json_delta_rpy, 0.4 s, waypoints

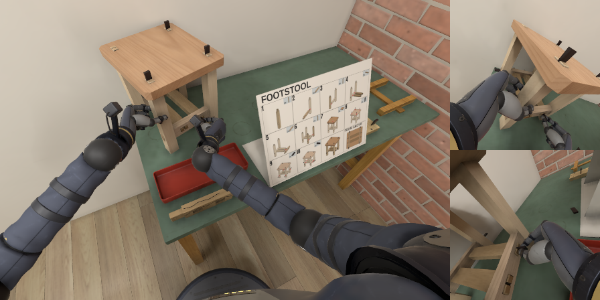R 655 -70 81, 85 34 -41, 36 -93 -2, 0, tips 15 39 124, 17 53 125, 7 45 64, -10 42 56, -22 41 51. L 619 65 182, 43 -80 -42, -88 -47 0, 18, tips 15 -24 124, 15 -69 125, 6 -45 63, -10 -42 56, -22 -42 51. Base. Head -14 54. Camera 121 -18 626, 58 -14 -80, -24 -97 0

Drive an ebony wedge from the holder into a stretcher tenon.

{"right": {"position": {"x": 3.4, "y": 1.6, "z": -0.1}, "rotation": {"roll": 0.0, "pitch": -0.1, "yaw": 0.0}, "thumb": {"thumb_x": 5.1, "thumb_y": 32.4, "thumb_z": -16.9}, "index": {"index_x": 6.8, "index_y": -32.0, "index_z": -18.8}, "middle": {"middle_x": 0.0, "middle_y": 0.0, "middle_z": -0.2}, "ring": {"ring_x": 0.0, "ring_y": 1.0, "ring_z": -0.7}, "little": {"little_x": 0.2, "little_y": 0.0, "little_z": -0.3}}, "left": {"position": {"x": -0.3, "y": 0.4, "z": 0.0}, "grip": 0.02, "thumb": {"thumb_x": 1.9, "thumb_y": -26.2, "thumb_z": -8.7}, "index": {"index_x": 3.9, "index_y": 28.1, "index_z": -9.9}, "middle": {"middle_x": 0.0, "middle_y": 0.0, "middle_z": -0.1}, "ring": {"ring_x": -0.2, "ring_y": -0.2, "ring_z": -0.2}, "little": {"little_x": 0.4, "little_y": 0.0, "little_z": -0.1}}}
